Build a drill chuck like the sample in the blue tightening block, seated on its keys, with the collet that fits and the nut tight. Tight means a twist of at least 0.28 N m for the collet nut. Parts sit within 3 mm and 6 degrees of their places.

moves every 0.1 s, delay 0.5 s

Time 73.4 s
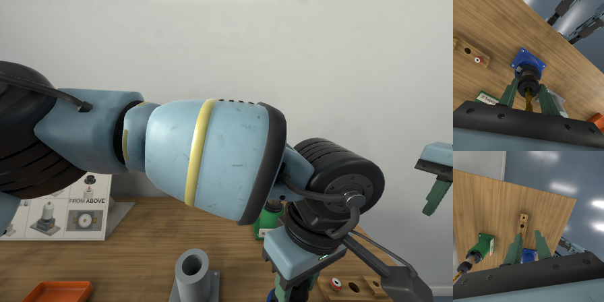C522 R599554304500600500543500410026e637532247 L526576287499600500402499480041e450512285 E500522

L501500500499555499500e498511505
L501499500499555499500
L501499499499554499500e500508503
L501499499499554499500
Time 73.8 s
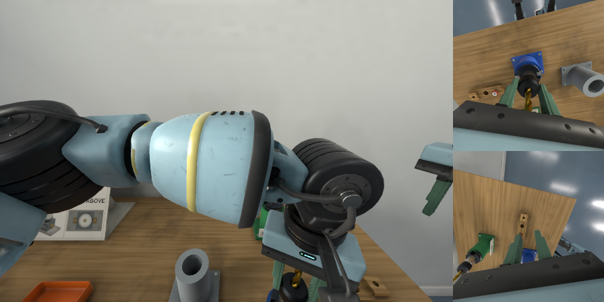C522 R599554304500600500543500410026e637532247 L526576287499600500420499559041e450519289 E500522

L501499499499554499500
L500499499499555499500
L500499499499556499500e501509503
L500499499499555499500
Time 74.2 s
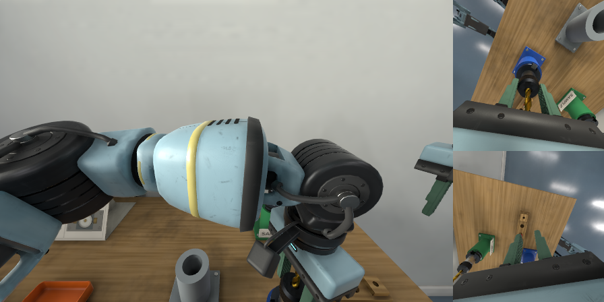C521 R599554304500600500543500410026e637533247 L526577288499600501489499599041e450524291 E500522

L500499499500555499500
L500499499500556500500
L500499499500556500500
L500499499500555499500
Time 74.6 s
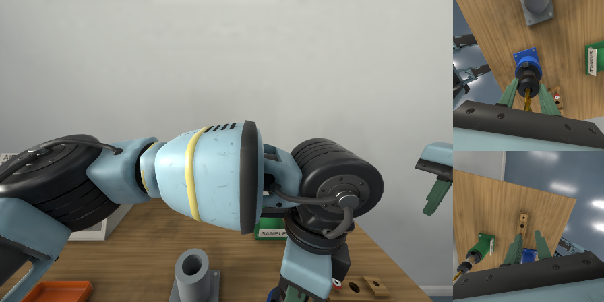C522 R599554304500600500543500410026e637532246 L526576288500600501566500575041e450529292 E500522

L500499499500555499500
L500499499500555499500
L500499499500556500500
L500499499500556499500
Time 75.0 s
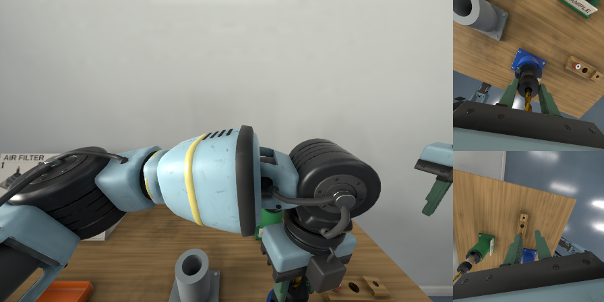C522 R599554304500600500543500410026e637532246 L527576288499600500600501501041e451534294 E500522

L499499499500553499500
L499500499500534499500
L500500499499513500515
L500500499499502500508
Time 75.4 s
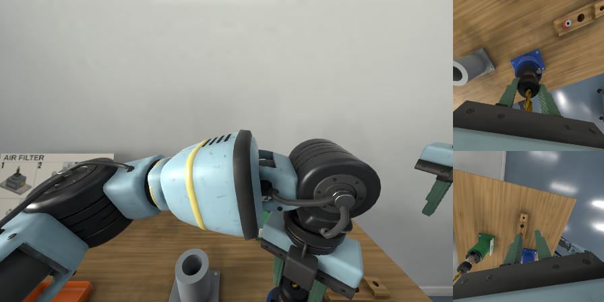C522 R599554304500600500543500410026e637532247 L527576288500600500568500427041e452538294 E500522

hold
hold
L500501501500497500500
L500501500500479501500e498486498
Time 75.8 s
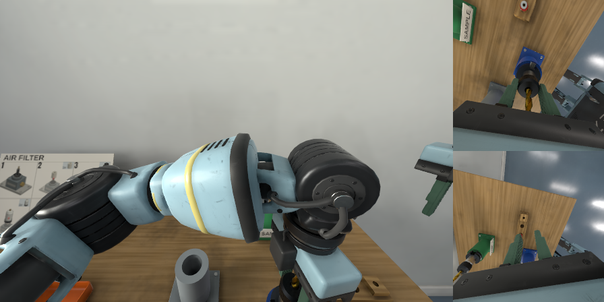C522 R599554304500600500543500410026e637532247 L527576288500600501513501401041e452540295 E500522

Re500500500 L500500500500458501500e495476496
L500499500500447500500
L500500500500445500500
L500500500500445500500e499488497
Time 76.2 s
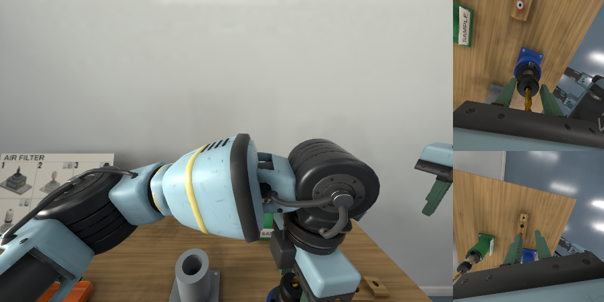C521 R599554304500600500543500410026e637532247 L527576287500600500513500401049e452540295 E500522

L500500500499445500500
L499499500499445500500
L500499500500445500500
L500500500500444500500
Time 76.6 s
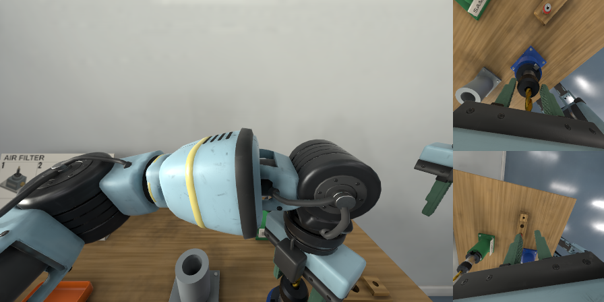C521 R599554304500600500543500410026e637532247 L527577287500600500569500428049e451533294 E500522

L500500500499445500500e500487496
L500500500499446501500
L500500500500447501500e500492497
L500501500500446500500
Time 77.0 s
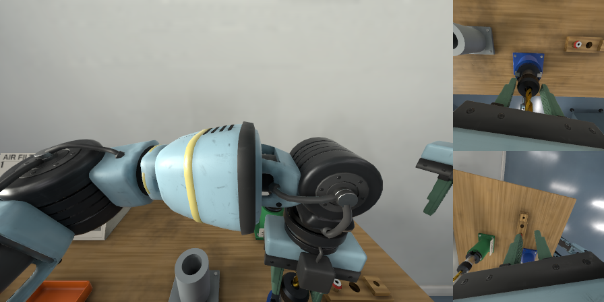C521 R599554303500600500543500410026e637532247 L526576287500600500600500502049e450527292 E500522

L500500501500445500500
L500499500500445500500
L500499500500445500500
L500500500499445500500e501483492
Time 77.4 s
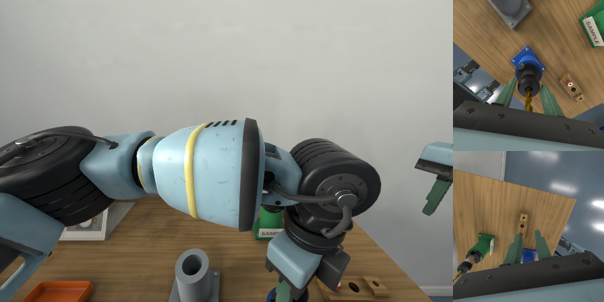C521 R599554304500600500543500410026e637532247 L527577287499600500566501575049e450523291 E500522

L500500500500445500500
L500500500500445501500
L500500500499445501500
L500500500500445500500
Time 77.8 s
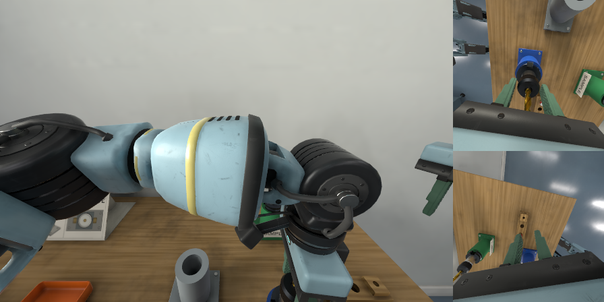C522 R599554304500600500543500410026e637532247 L527576287500600500489500599049e449518289 E500522

L500500500500445500500e503481487
L500500499500445500500
L500499500500446501500
L500500500499464501500
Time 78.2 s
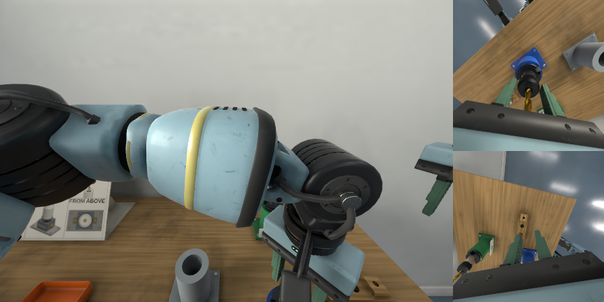C521 R599554304500600500543500410026e637532247 L527577288500600500419500559049e450511285 E500522

L500500500500486500500
hold
L500500501500500500460
L500500500500500500460
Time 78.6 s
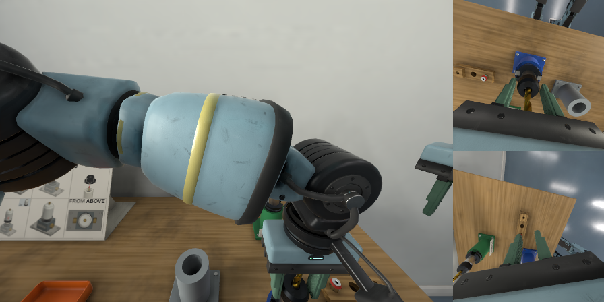C521 R599554304500600500543500410026e637532247 L527576287500600500402500480049e452503279 E500522

L500500500500500500460
L500500500500500500490
L500500500500500500490
L500500500500500500490
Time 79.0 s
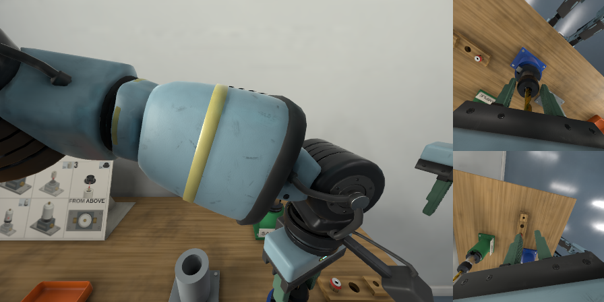C522 R599554304500600500543500410026e637532247 L527576287500600500409500458049e453502278 E500522

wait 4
L500500499500523500500e494516513
L500500499500547500500
L500500500500555499500
L500500500500555499500
L500500500500555499500
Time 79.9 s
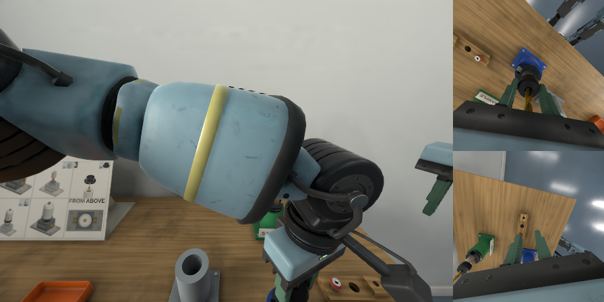C521 R599554304500600500543500410026e637532247 L527576288500600500409500458041e453502278 E500522

L500500499500555499500
L500500499500555499500
L500500499499555499500e497513507
L500500499499555499500
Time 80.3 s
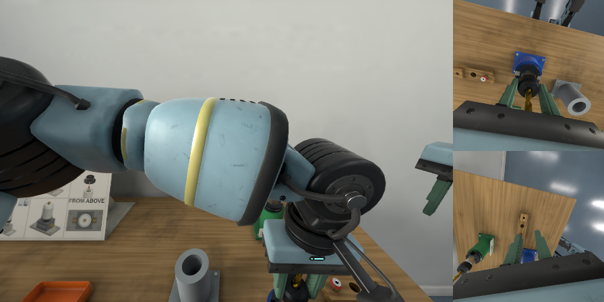C522 R599554303500600500543500410026e637532246 L527576287499600500402499522041e450512285 E500522

L500500499500555499500
L500500499500554499500
L500500499499553499500e501508503
L500499499500554500500
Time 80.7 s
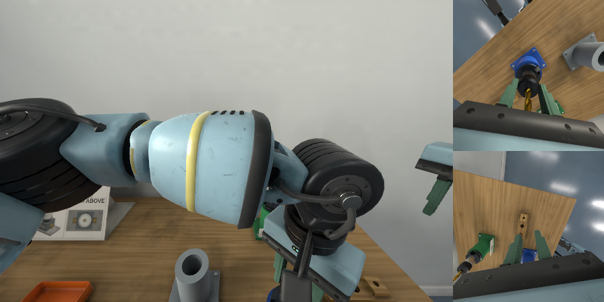C522 R599554304500600500543500410026e637532246 L526576287499600501450499587041e450518288 E500522

L500499499500555500500
L500499499500555500500
L500499499500555499500
L500499499500555499500e502510503
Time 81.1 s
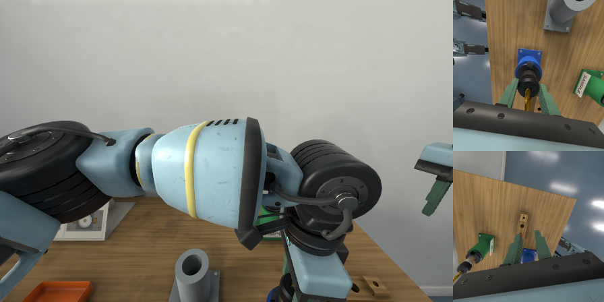C522 R599554304500600500543500410026e637532246 L526577288500600500529500596041e449524291 E500522

L500499499500554500500
L500499499500547499500
L500499499500540499500
L500499499500537499500
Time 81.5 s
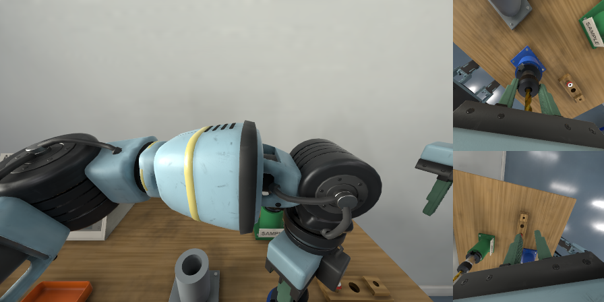C522 R599554303500600500543500410026e637532246 L526576287500600500590500543041e450529292 E500522

L501499499500536500500
L500499499500536500500
L500499500500535499500
L501500500500524500500
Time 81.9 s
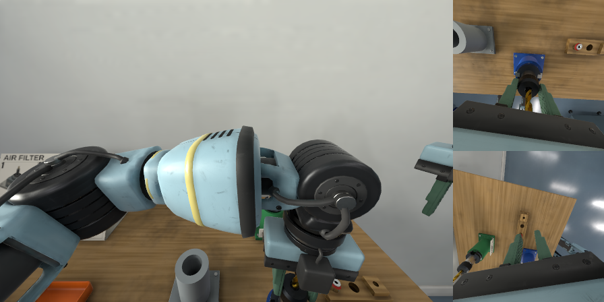C522 R599554304500600500543500410026e637532246 L526577288500600500596500471041e450533294 E500522

L501500500500511500500
L500500499
hold
hold
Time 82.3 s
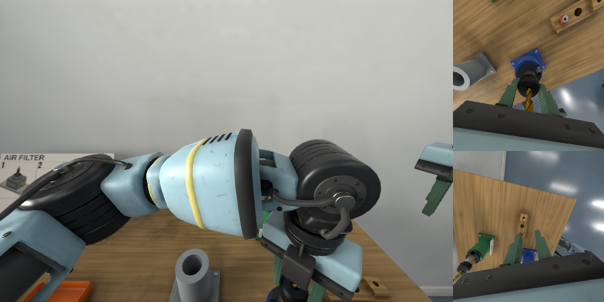C522 R599554304500600500543500410026e637532247 L526577288500600500568501427041e451536294 E500522

L500500499499502500519
hold
hold
hold
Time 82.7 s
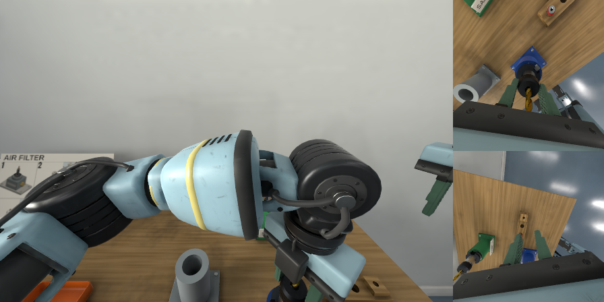C522 R599554304500600500543500410026e637532247 L526577288500600501557501418041e451536294 E500522

L500494501e499494499
L500483501e500488497
L500471500e500477494
L500461500e500467490
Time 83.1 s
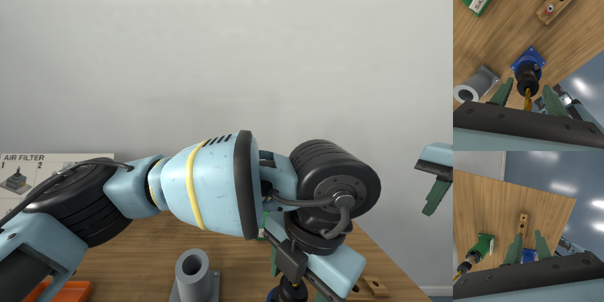C521 R599554304500600500543500410026e637532247 L527577287500600500556500417060e451536294 E500522

L499455500e499460486
L496455500e497462485
L493459501e495472488
L491468502
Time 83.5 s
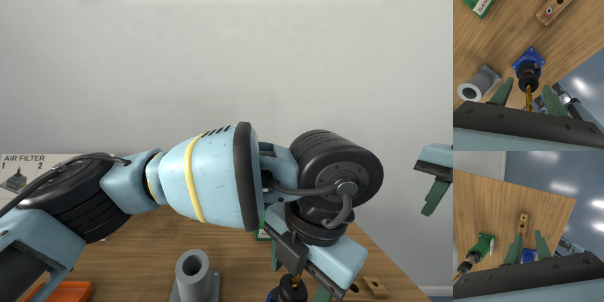C522 R599555304500600500543500410026e637532247 L527570287500600500556500417060e451531293 E500522

L492480502
L496491501
hold
hold
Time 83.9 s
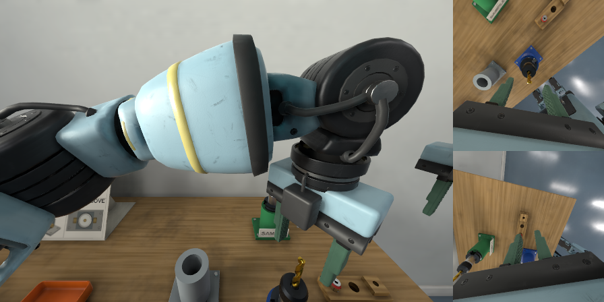C521 R599554304500600500543500410026e637532247 L525551288500600500556500417060e450516287 E500522

hold
hold
hold
hold
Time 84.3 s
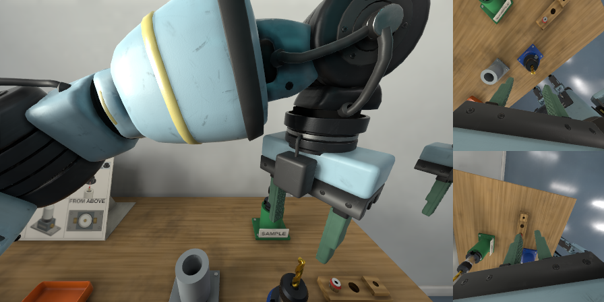C521 R599554304500600500543500410026e637532247 L523545288500600500556500417060e449513286 E500522

hold
hold
hold
hold
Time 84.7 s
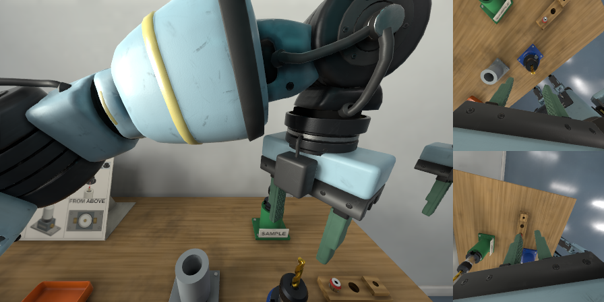C521 R599554304500600500543500410026e637532247 L523545288500600500556500417060e449513286 E500522

hold
hold
hold
hold
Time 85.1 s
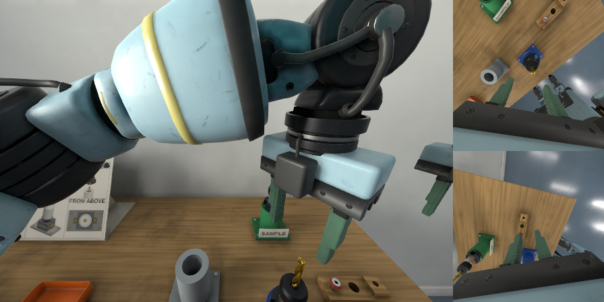C521 R599554304500600500543500410026e637532247 L523545288500600500556500417060e449513286 E500522

done
